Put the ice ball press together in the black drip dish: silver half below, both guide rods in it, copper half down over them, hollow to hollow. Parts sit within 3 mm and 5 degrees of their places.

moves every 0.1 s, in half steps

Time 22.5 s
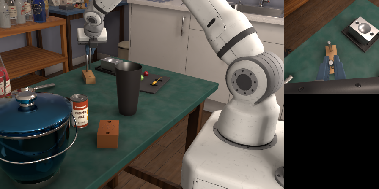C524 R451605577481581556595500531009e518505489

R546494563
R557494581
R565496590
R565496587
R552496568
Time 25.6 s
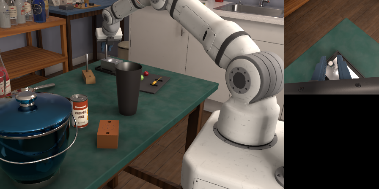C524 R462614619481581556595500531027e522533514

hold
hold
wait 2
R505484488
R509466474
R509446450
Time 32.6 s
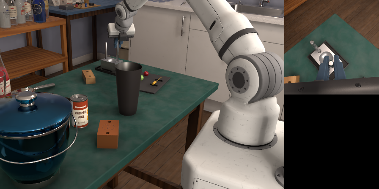C524 R476607611482581555595500531009e531514507

R499518504
R500518500
R499526502
R499526502
R499522502
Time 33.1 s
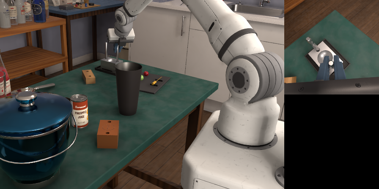C524 R476613611482581555595500531009e529517509

hold
R499504502
hold
hold
R499504502500500500527
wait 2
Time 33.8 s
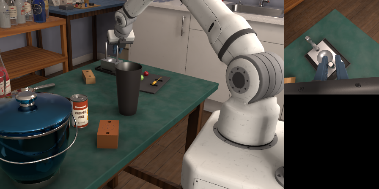C524 R476614611482581555595500531020e529518509

hold
hold
hold
hold
hold
R505482488
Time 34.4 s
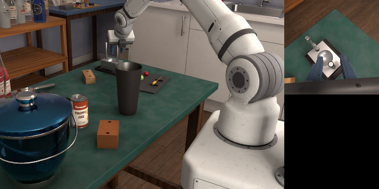C524 R476614611482581555595500531036e529518509

R509462474
R515434455
R520422440500500500540
R520418425500502500540
R516424414498502499540
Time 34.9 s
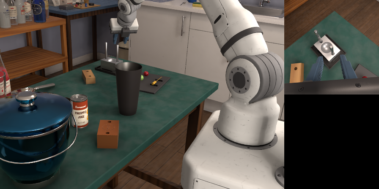C524 R480599599482581556595500531036e534502498

R511442401496504499540
R506460392493506499539
R504474385493508499500
R501480382494508498500
R502484381494506498500
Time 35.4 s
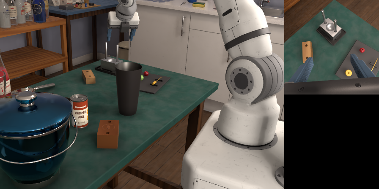C524 R481587569485583554597500526084e539487479

R501486379491506498500
R502488381491508498500
R499492381493508499500
R499494381493508499500
R501496379493508499500
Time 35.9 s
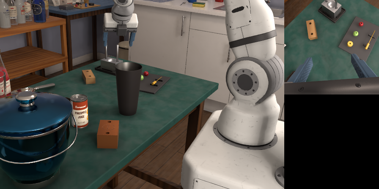C524 R482584539490586550598501519084e545478462

R501498379491508498500
R501502379491508498500
R501504379493508499500
R501506379493508499500
R501510379493506499500
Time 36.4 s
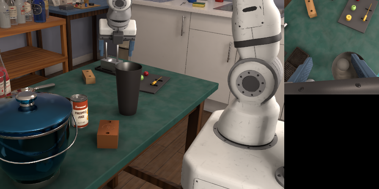C524 R482585508494589546599501513084e551474449

R499512381491506498500
R501514382491508498500
R499516381493508499500
R501520379493508499500
R499522381492506501500
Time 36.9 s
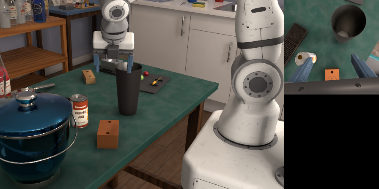C524 R482588478497591542600500506084e553472441

R501530385490508499500
R500542392493506499500
R499570412494506498500
R497594439496504499500
R496608468
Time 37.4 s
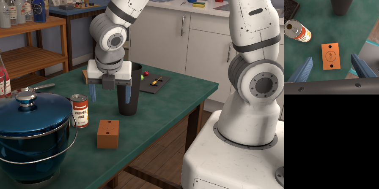C524 R482605457500592538600500502084e543475436

R499606486
R500584494
R500556497
R501528498
hold
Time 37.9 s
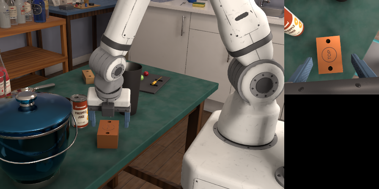C524 R483621456500593538600500502084e526482435

hold
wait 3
R499498502
hold
hold
hold
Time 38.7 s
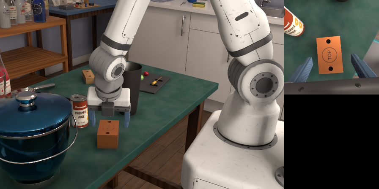C524 R482620456499593538600500502084e526482435

R496514502
R492528506
R492540512
R497542516
R500536516
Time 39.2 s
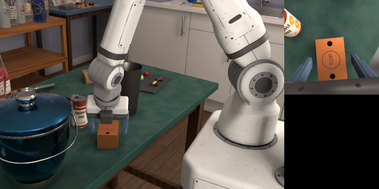C524 R481629459500593538600500502084e519487436

R499528510
R500516506
hold
R500500500
hold
R500500500500500500460
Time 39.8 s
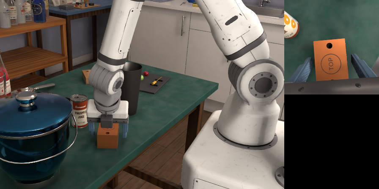C524 R481632460499593538600500502084e515489437

hold
hold
hold
hold
hold
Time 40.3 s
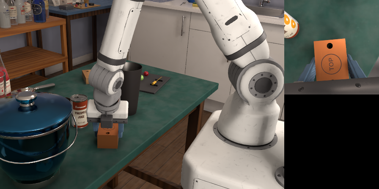C524 R481632460500593538600500502058e515489437

hold
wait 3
R500484500
R500466500
R500442500
R501430498
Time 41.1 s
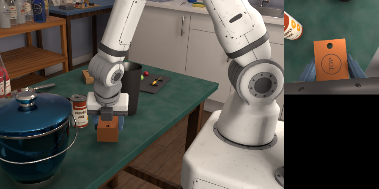C524 R481624460499593537600500502058e520486437

R500436500
R500454500
R500476500
hold
hold
R500498500
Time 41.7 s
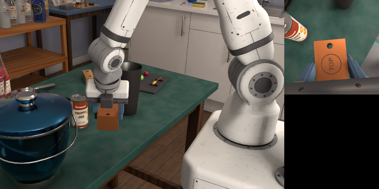C524 R481616460500593538600500502058e529481437

hold
hold
R500478500
R500454500
R503422500
R503402500
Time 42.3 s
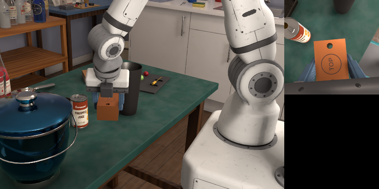C524 R481606460499593537600500502058e536477437

R500390506
R501388514500498500500
R498396536500492500500
R499410557500488500500
R498442585500484500500
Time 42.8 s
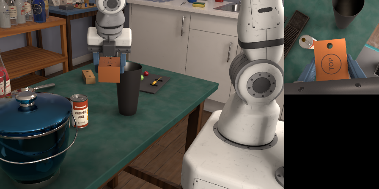C524 R481581468497593537600500508058e557472438

R496472602503482500500
R497492611503480500500
R496498612503480500500
R496500612502478501500
R496504612502478501500
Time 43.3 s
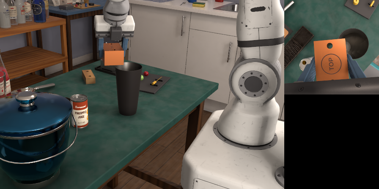C524 R480580494491593536597500524058e557472443

R496504612503478500500
R496506612503480500500
R496506612503480500500
R497508614502478501500
R496508612502478501500
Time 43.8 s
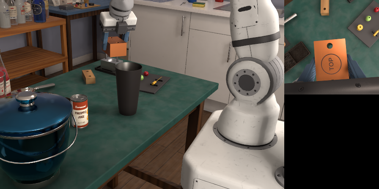C524 R479583525484593533590500544058e550475455

R496508612503480500500
R496510612503480500500
R497512611500478500500
R497512611500478500500
R496514612502480501500
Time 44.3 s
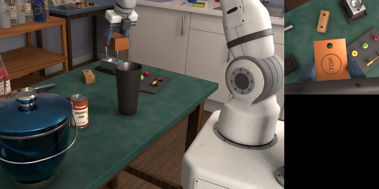C524 R478586554478593529580500560058e543482472

R496514612503480500500
R497514611503480500500
R497514611502478501500
R497516611502478501500
R497518611500480500500
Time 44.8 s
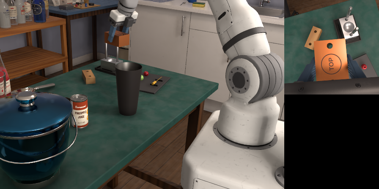C524 R477591582473593525568500574058e539495492

R497518608500480500500
R497516605503480500500
R499516599503482500500
R500512577502486501500
R500506552502490501500
